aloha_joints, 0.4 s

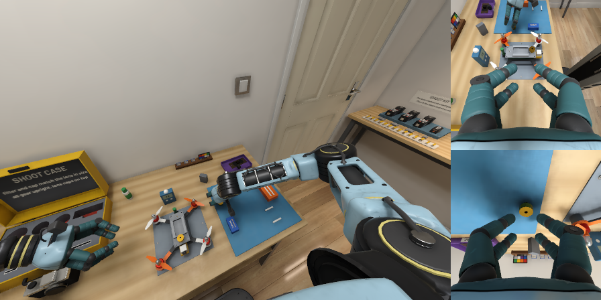R joints 69 49 -101 114 40 -65 -11, 468 -165 853, 41 0 -91, 0 100 0, 32, tips 19 -24 131, 19 24 131, -19 24 131, -19 -24 131. L joints 56 81 -73 113 131 -57 9, 394 193 989, -2 -78 -62, -100 2 0, 26, tips 19 21 131, 19 -21 131, -19 -21 131, -19 21 131. Torso joints 748. Base. Camera 129 -35 1455, 67 -32 -67, -42 -91 0
[0.975, 1.408, -1.280, 1.973, 2.287, -0.990, 0.159, 0.23, 0.019, 0.021, 0.131, 0.019, -0.021, 0.131, -0.019, -0.021, 0.131, -0.019, 0.021, 0.131, 1.201, 0.862, -1.758, 1.994, 0.703, -1.142, -0.184, 0.28, 0.019, -0.024, 0.131, 0.019, 0.024, 0.131, -0.019, 0.024, 0.131, -0.019, -0.024, 0.131, 0.748, 0.000, 0.000, 0.000]

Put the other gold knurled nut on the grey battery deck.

[0.975, 1.409, -1.280, 1.974, 2.287, -0.989, 0.159, 0.23, 0.019, 0.021, 0.131, 0.019, -0.021, 0.131, -0.019, -0.022, 0.131, -0.019, 0.022, 0.131, 1.162, 0.838, -1.771, 1.945, 0.660, -1.107, -0.170, 0.28, 0.018, -0.024, 0.131, 0.019, 0.024, 0.131, -0.019, 0.023, 0.131, -0.019, -0.023, 0.132, 0.748, 0.000, 0.000, 0.000]
